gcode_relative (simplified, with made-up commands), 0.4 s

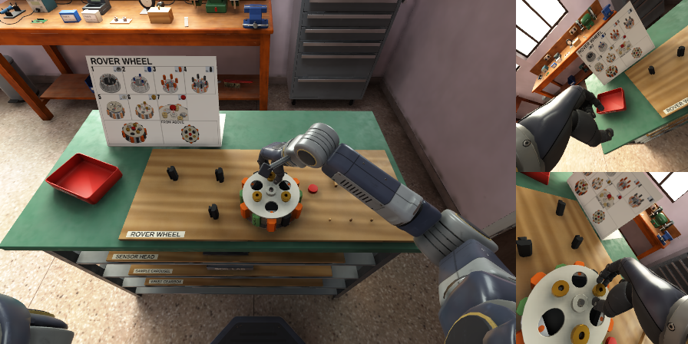R 517 -37 97, -1 0 -100, 83 55 -1, 29, tips 15 25 124, 23 69 125, 7 69 125, -10 41 64, -21 39 59. L 357 500 303, 0 0 -100, -100 0 0, 25, tips 15 -19 125, 15 -75 126, 6 -44 75, -10 -40 66, -21 -39 59. Base. Head 0 52. Camera 108 1 637, 61 0 -79, 0 -100 0

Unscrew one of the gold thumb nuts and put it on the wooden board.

T1 G91 G1 X1.0 Y0.6 Z0.2 A0.2 B-0.1 C-48.5 S23.8
T1 M100 (thumb) 0.6 4.2 0.7
T1 M100 (index) 0.0 -3.9 0.0
T1 M100 (middle) 0.0 -5.1 0.0
T1 M100 (ring) 0.1 -0.1 1.7
T2 G91 G1 X0.1 Y0.4 Z-0.2 A0.0 B0.0 C0.0 S25.3
